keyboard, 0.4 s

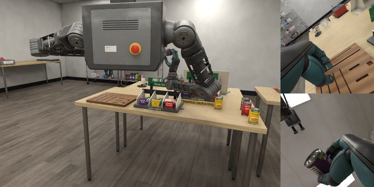R 193 35 1316, -40 -74 53, 55 -66 -51, 46, tips 16 16 124, 23 77 125, 7 76 125, -11 43 56. L -244 209 1437, 5 99 9, -40 10 -91, 16, tips 15 -31 125, 24 -62 126, 6 -62 126, -10 -40 66. Base. Camera 431, 0 24 97, 100 0 0

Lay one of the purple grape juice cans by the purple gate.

R> a31 r6 w14 i4 q5 l15 x15
